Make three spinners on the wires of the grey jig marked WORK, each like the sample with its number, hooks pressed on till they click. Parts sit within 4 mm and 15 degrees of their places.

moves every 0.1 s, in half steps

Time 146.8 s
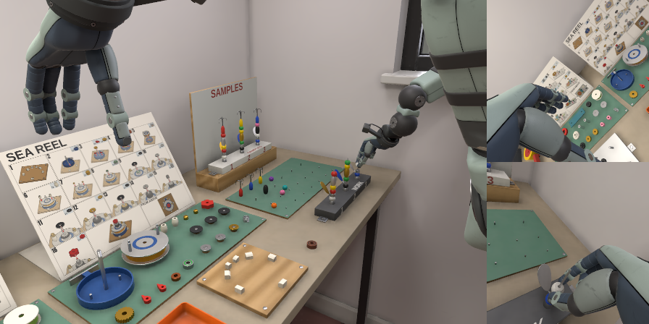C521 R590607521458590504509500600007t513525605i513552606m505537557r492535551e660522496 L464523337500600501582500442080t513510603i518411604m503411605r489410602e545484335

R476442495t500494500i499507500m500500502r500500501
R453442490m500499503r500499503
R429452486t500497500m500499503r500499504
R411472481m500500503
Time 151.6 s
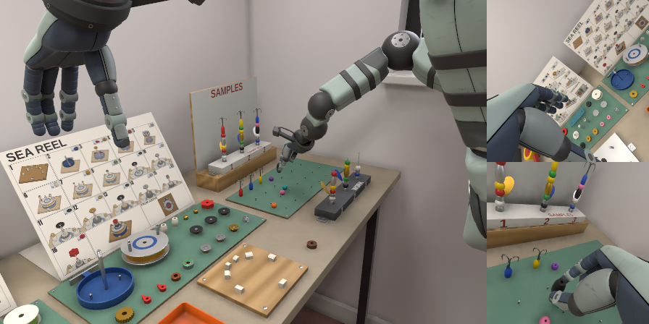C521 R529605510458591504509500600004t513527605i513550606m506537555r492535549e596520479 L464523337500600501582500442080t513510603i518411604m503411605r489410602e545483335

R605458521r500501499
R609462520
R609466520
R609470520
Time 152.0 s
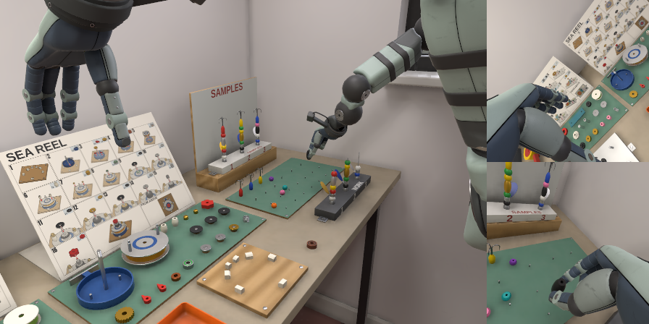C521 R553597514458590504508500600004t513527605i513550606m506537554r492535548e617510487 L464523337500600501582500442080t513510603i518411604m503411605r489410602e545483334

R609472522
R609474522
R609476520
R601480519e623522512
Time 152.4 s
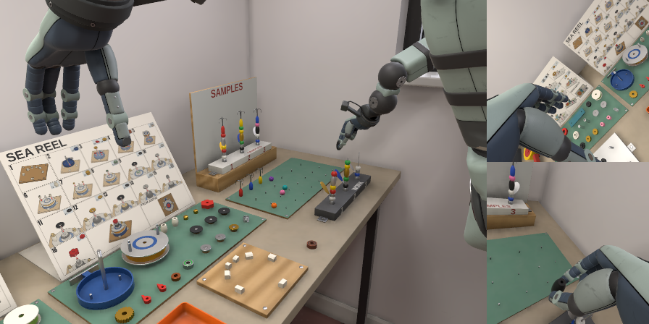C521 R576591519457590504508500600004t513527605i513550606m506537554r492535548e644508491 L464523337500600501582500442080t513510603i518411604m503411605r489410602e545483334

R591484517
R575492512
R554500507
R528510505
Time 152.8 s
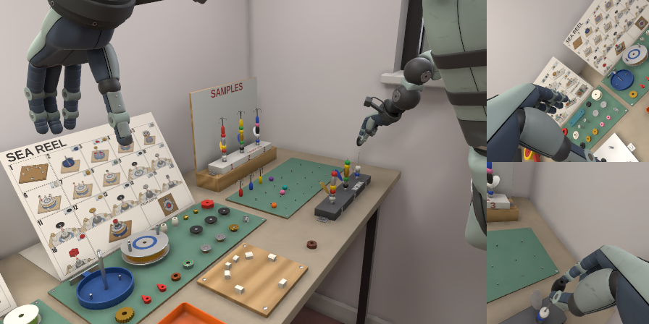C521 R590590521457590504508500600004t513527605i513550606m506537554r492535548e665515491 L464523337500600501582500442080t513510603i518411604m503411605r489410602e545484335

R510520501
hold
R500504500
R502498498
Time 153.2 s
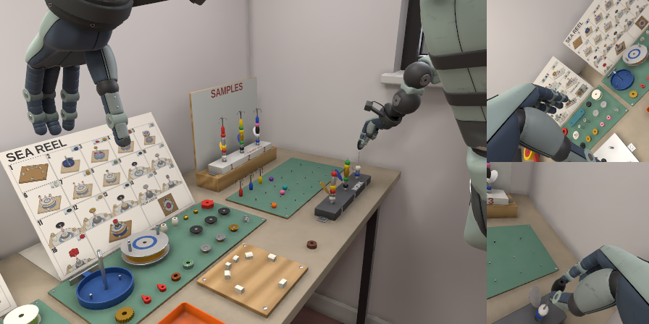C521 R590593522458591504508500600004t513527605i513550606m506537554r492535548e666517492 L464523337500600501582500442080t513510603i518411604m503411605r489410602e545484335

hold
hold
R500502500
R500506502
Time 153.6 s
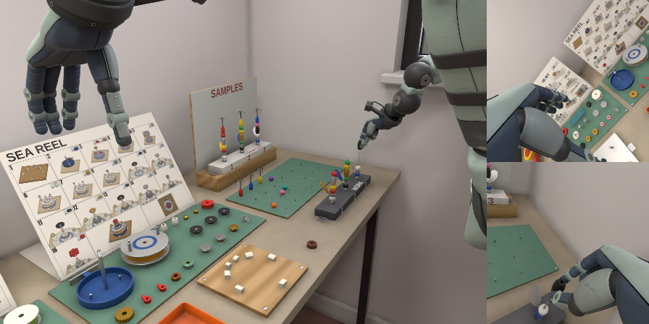C521 R590593522458590504508500600004t513527605i513550606m506537554r492535548e666517492 L464523337500600501582500442080t513510603i518411604m503411605r489410602e545484335

R502508500
R504508498
R502508498
R502508500
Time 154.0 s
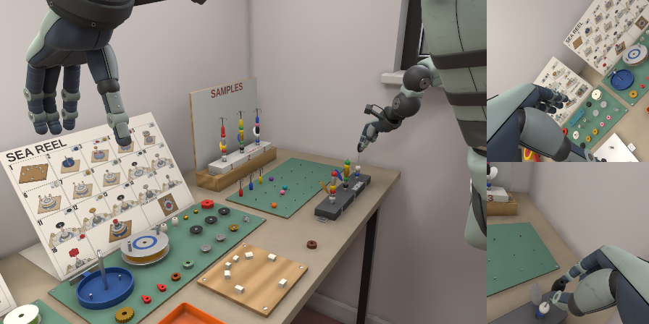C521 R590595522458591504508500600004t513527605i513550606m506537554r492535548e665518492 L464523337500600501582500442080t513510603i518411604m503411605r489410602e545484335

R502510500
R502514498
R502520498
R502526500
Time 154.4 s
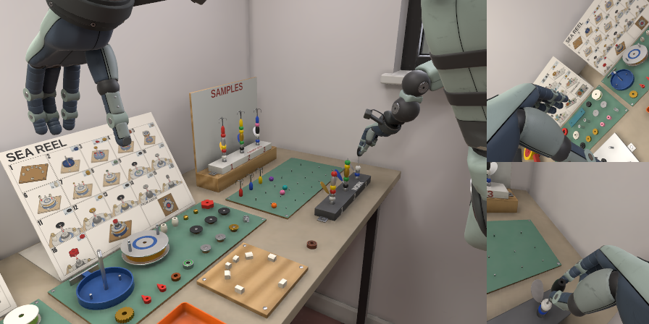C521 R590599522458591504508500600004t513526605i513549606m506537554r492535548e665519493 L464523337500600501582500442080t513510603i518411604m503411605r489410602e545484335

R502532500
R502532500
R502526498
R502518498500500500500
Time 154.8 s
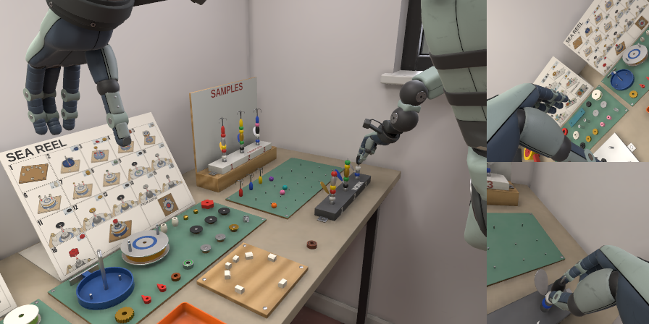C521 R590606522458591504509500600004t513526605i513549606m506537554r492535548e663522495 L464523337500600501582500442080t513510603i518411604m503411605r489410602e545484335

hold
R502500500
hold
hold
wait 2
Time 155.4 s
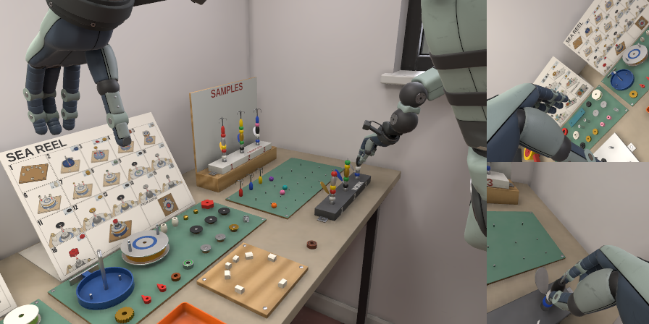C521 R590606522458591504509500600004t513526605i513549606m506537554r492535548e662523495 L464523337500600501582500442080t513510603i518411604m503411605r489410602e545484335

R500498498
hold
hold
hold
R502502498t501504499i501496499
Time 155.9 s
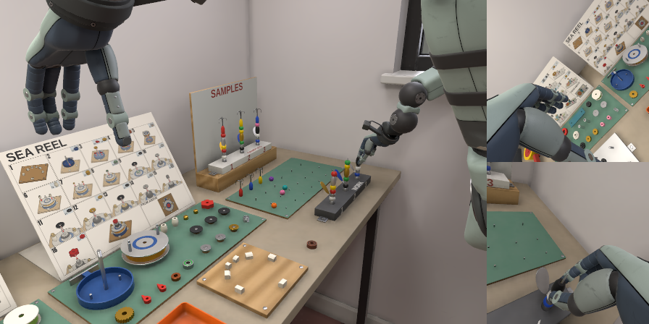C521 R590606522458591504509500600004t513526605i513549606m506537554r492535548e662523495 L464523337500600501582500442080t513510603i518411604m503411605r489410602e545484335

Rt500499500i500499500
Ri500501500
Rt500499500
R500486498i500501500
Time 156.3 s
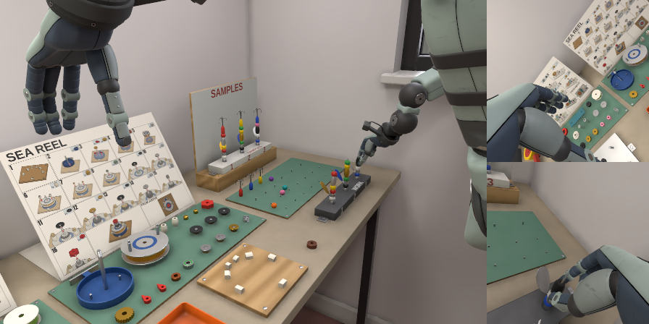C521 R590607522458591504509500600007t513525605i513551606m506537554r492535548e662523496 L464523337500600501582500442080t513510603i518411604m503411605r489410602e545484335

R496472498500498500500t500499500i500501500e502492496
R478462493500496500500t500495500i499505500
R457462486500494500500t500494500i499508500m500501503r500499503
R431472482500490500500t500496500m500500504r500499505
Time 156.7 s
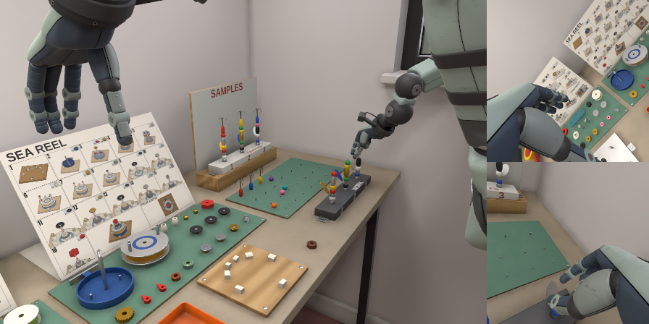C521 R583599520458591502505500600014t512520605i512556606m506538556r492535550e658518494 L464523337500600501582500442080t513510603i518411604m503411605r489410602e545483335

R409488477500486500500t500499500
R398506473500482500500r500499504
R398518471500482500500m500500502
R402528471500482500500r500500502
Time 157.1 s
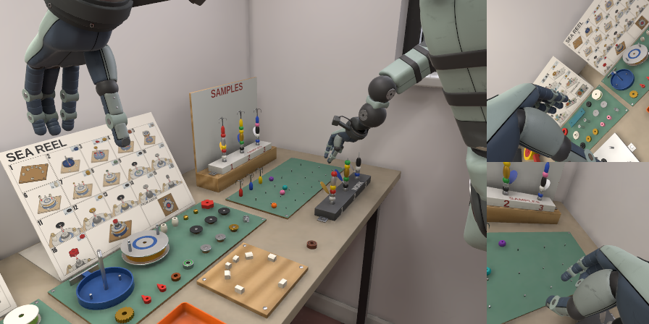C521 R561602514458591497492500600016t513520605i512559606m506537559r492534554e637513494 L464523337500600500582500442080t513510603i518411604m503411605r489410602e545484335

R404534473500480502500r500500501
R409540475500480502500m499500502
R411544477500482500500
R417546478500486500500
